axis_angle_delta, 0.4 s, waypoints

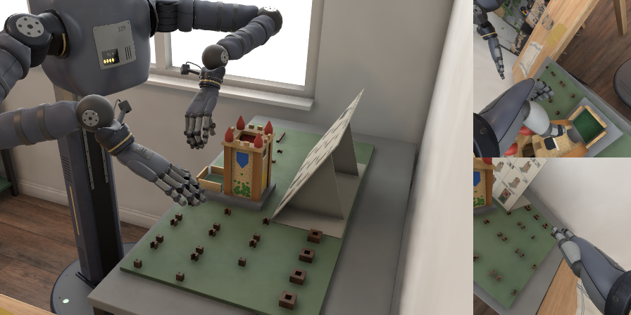R 541 -240 215, 0 1 -100, 86 50 1, 29, tips 56 104 74, 27 143 97, 4 154 102, -17 145 98, -40 123 86. L 383 69 194, 18 8 -98, -14 99 6, 70, tips 15 -4 125, 21 -89 126, 4 -89 125, -12 -90 121, -28 -92 108. Base. Camera 1214 -785 784, -56 68 -48, 76 65 2

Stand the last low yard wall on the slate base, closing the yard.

right position: -0.1 0.0 0.0; gripper: 3.0; thumb: 0.0 0.0 0.0; middle: 0.0 0.0 0.0; ring: 0.0 0.0 0.0; little: 0.0 -0.1 0.1
left position: -4.1 3.1 5.5; rotation: 0.53 0.85 0.06 0.1; gripper: 7.0; thumb: 0.0 0.0 0.0; index: 0.0 0.0 0.0; middle: 0.0 0.0 0.0; ring: 0.0 0.0 0.0; little: 0.0 0.0 0.0
base: 0.0 0.0 0.0
